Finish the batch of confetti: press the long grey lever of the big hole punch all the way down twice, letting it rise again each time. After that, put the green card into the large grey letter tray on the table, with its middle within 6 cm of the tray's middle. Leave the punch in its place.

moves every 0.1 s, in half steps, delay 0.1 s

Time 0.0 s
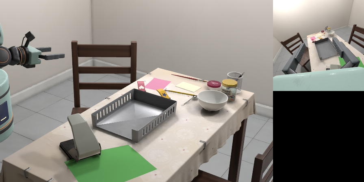C525 R429641643572515568568500427080e354555646

hold
R504508499493502505500
R513522494484504514500
R524536490474504522500
R532542487469504527500
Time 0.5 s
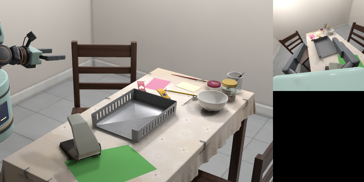C525 R430644643572522566568499426080e353555647

R537544486467504531500
R537544484465504531460
R535546481465504531460
R533548481465504531460
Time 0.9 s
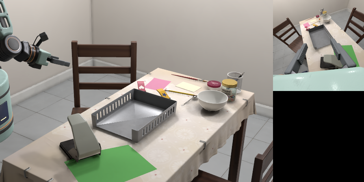C525 R436651640567546558567496426054e354553652

R531552481465506531460
R529556480465506531500
R526558480463508528500
R524562479461510528500
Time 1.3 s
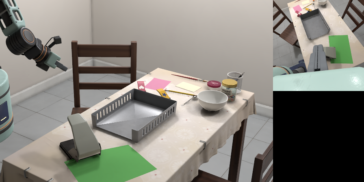C525 R441661637558568545566493425000e357553655

R523562481460512524500
R521564483458512522500
R521564485459512518500
R520564489457510513500
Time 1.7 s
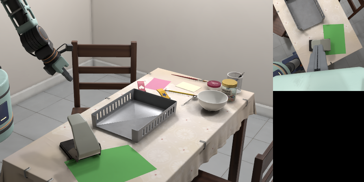C525 R445672633549584523562485423000e361554658

R519562495456508509500
R520562499454508507500
R518562503453508505500
R513562506453508503500
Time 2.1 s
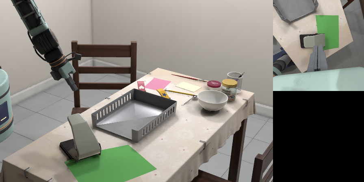C525 R449682632545589499560469426000e368555662

R507562505453508503500
R502564502453508503500
R494566497451508500500
R489570494452506496500
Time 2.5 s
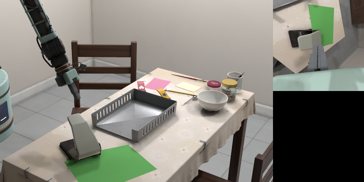C525 R450693633543586472557451435000e377559665

R487566492459504489500
R490556496468502483500
R494538499479500482500
R498520502
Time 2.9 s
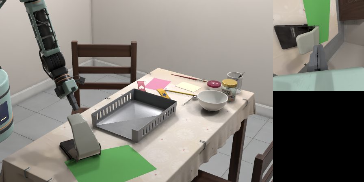C525 R448705632546575453552434446000e390568663

hold
hold
hold
R498502500
R497520504
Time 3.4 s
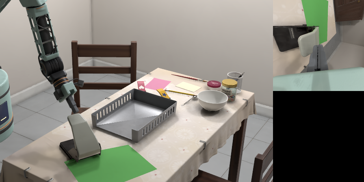C525 R448706632549571450550430449000e394572661

R494540511
R488558522
R483568532
R478572537
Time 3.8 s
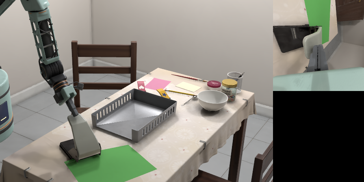C525 R448712634549572450550430449000e398576660

R478576535
R481574529
R486568522
R490556515
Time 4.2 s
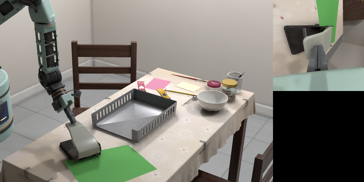C525 R444723640549571450550430449000e407587660

R490554515
R495538507
R497532506
R497524504
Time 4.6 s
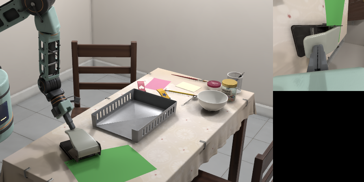C525 R443731642550571450550430449000e412595659

hold
hold
hold
R500496500
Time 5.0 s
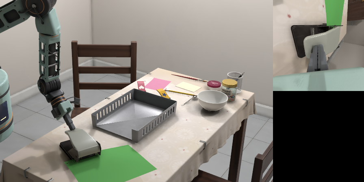C525 R443731642550570449549429450000e413596659

R503470494
R511436482
R519410469
R527402456
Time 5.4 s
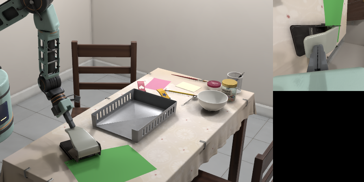C525 R443727641549571450550430449000e409591659

R530406452
R525418459
R514436476
R503476492e484482512
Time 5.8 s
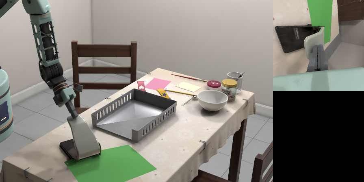C525 R448712634549572450550430449000e398576660

R497516504
R489552518
R483566530
R478570537
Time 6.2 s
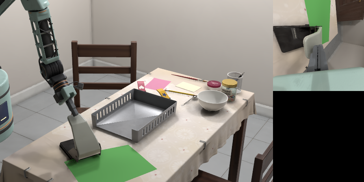C525 R448711634549572450550430449000e398576661

R478574535
R481572527
R486566522
R490554515
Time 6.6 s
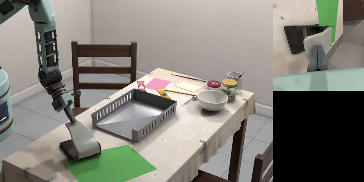C525 R444723640549571450550430449000e407586660

R492544509
R495536505
R495532505
hold
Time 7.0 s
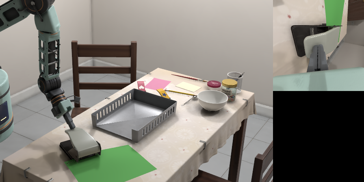C525 R443731642549571450550430449000e412594660

R497518504
hold
hold
R500492498
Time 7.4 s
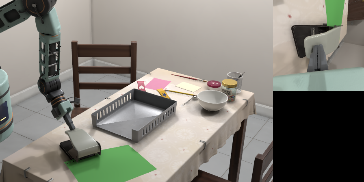C525 R443732642550570450549429450000e413596660

R503466492
R511436480
R520412467
R525406455
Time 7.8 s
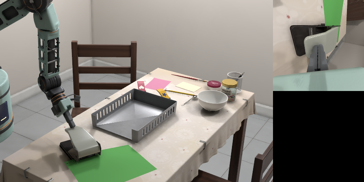C525 R443727641549571450550430449000e409590660

R534406453
R548418469496506497500
R563432496493514495520
R587456528489522492500
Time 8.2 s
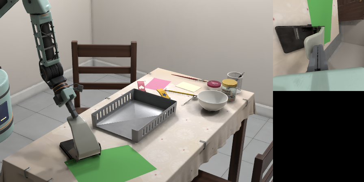C525 R448711634549571450550430449000e398576661

R598478544487528492500
R597518542487532492500
R584554530487530492500
R556590507489526492500
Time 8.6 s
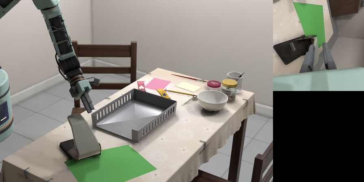C525 R464707640544566438539425447020e403579673

R529610486491520492500
R508616473493514495500
R501612468495510495500
R501598470
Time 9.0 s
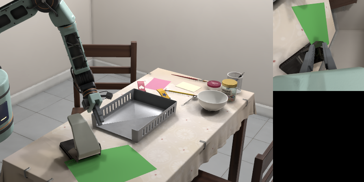C525 R471724639537560429529420447020e417599676

R503580470498504498500
R504564472
R506550477
R503532484
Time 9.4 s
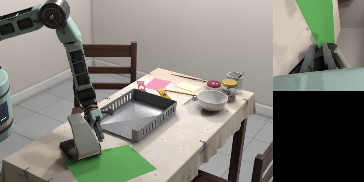C525 R471739634535559427526419447020e423613675

hold
hold
R500500500
hold
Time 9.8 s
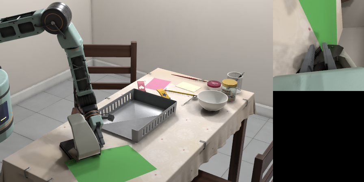C525 R472743632536559427526419447020e424617673

hold
R506506491
R513510482
R517512472
R517506470
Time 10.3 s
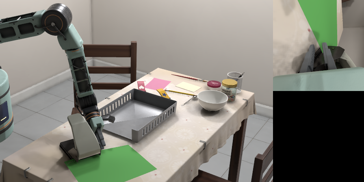C525 R473744630535559427526419447020e425618673

R515502470
R515500470
hold
hold
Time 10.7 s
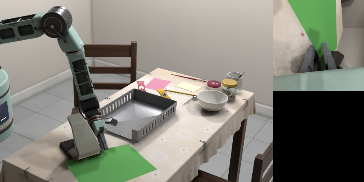C525 R476745625535559427526419447020e425620670

R500498498
R500498498500498500480
hold
hold
hold
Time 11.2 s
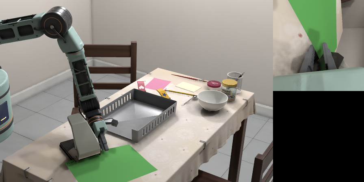C525 R476745624536559427526419447019e425620669

hold
hold
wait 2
R512500486
R527500470
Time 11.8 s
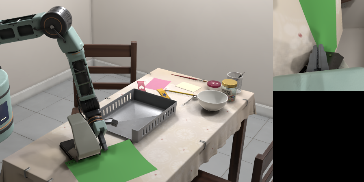C525 R476745624536559428526419448001e425620669

R542500454
R544494450
R541472458
R535444469
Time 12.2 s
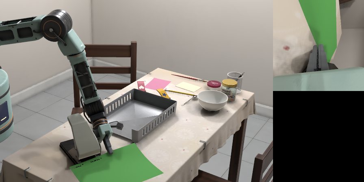C525 R483745617536559427526419448001e425622666

R528414480
R520392491
R514378498500496500500
R510370502500494500500
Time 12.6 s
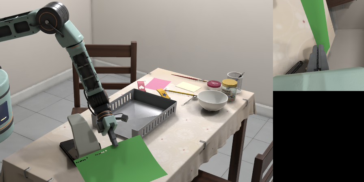C525 R488731614536559428526419448001e422614664

R506368503502492500500
R505366505502490500500
R505366505502488502500
R505366507500488502500
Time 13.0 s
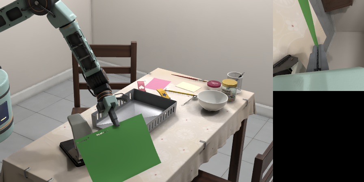C525 R489708614540559430529420448001e414596665

R506368515500488502500
R507372530502486500500
R513386555502484502500
R521406580502482502500
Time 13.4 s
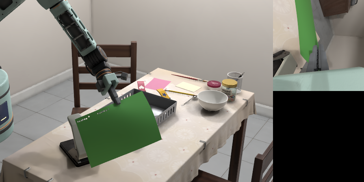C525 R490686617545560434534420450001e403580666

R527438608502480502500
R529466624502480502500
R529488632502482500500
R531498635502482500500
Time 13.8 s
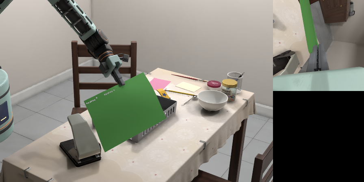C525 R495676635551562440541421454001e396573672

R531504635502484500500
R531506635502482502500
R529506634502482502500
R531508635502482502500
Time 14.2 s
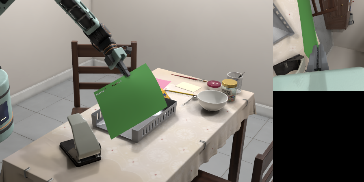C525 R500676658556562446545422457001e398573679

R529508634502482502500
R529508634502482500500
R527506632502482500500
R527506624502484500500
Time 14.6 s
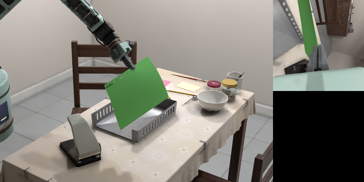C525 R505678681561564453550423461001e401576686

R522504603502486502500
R516504578502490502500
R509500544500494500500
hold
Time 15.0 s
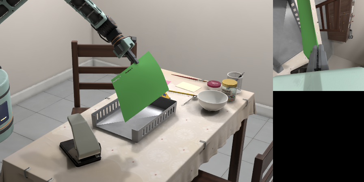C525 R509679698564565458554424465001e404580692

hold
hold
hold
hold
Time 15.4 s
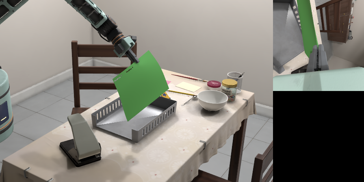C525 R509679699564564458554423465001e404581693

hold
hold
hold
hold
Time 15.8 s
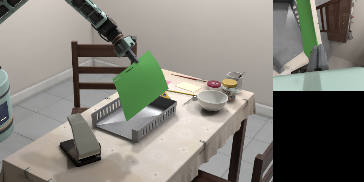C525 R509679699564564458554423465001e404581693

hold
hold
hold
hold
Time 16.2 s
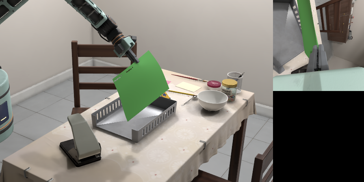C525 R509679699564564458554423465001e404581693

hold
hold
hold
R498528498502500502500
R499558496
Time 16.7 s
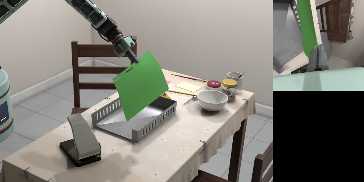C525 R509679699564564458554423465001e404581693

R497594493503500505500
R494610497503500505500e538554518
R488612514503500505500e539558524
R482606534503502505500e535560532
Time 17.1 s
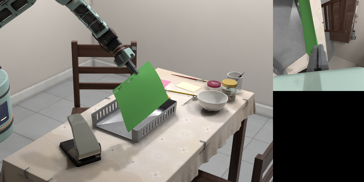C525 R509694698563567459556425463001e409587694

R478598551503504505500
R475594555503508507500
R471592554505510507500
R470592550507512509500
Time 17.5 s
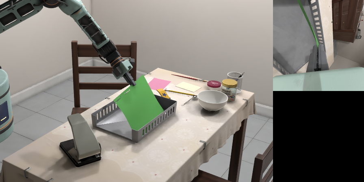C525 R505711706559569459557428461001e415597700

R467592541509512509500
R466592535508512511500
R470586525508510511500
R472578520510506512500
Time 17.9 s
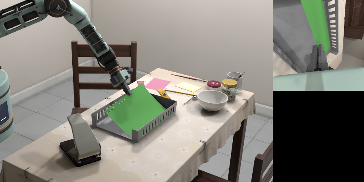C525 R500727713552574458558433453001e419608704

R479566515510502512500
R482560513510500512500
R486552510509500509500
R491544507507500507500
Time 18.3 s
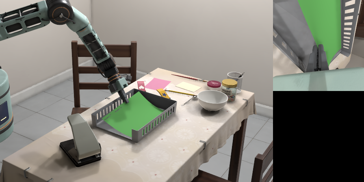C525 R496739716546580461561440449001e422616704

R495528503
hold
hold
hold
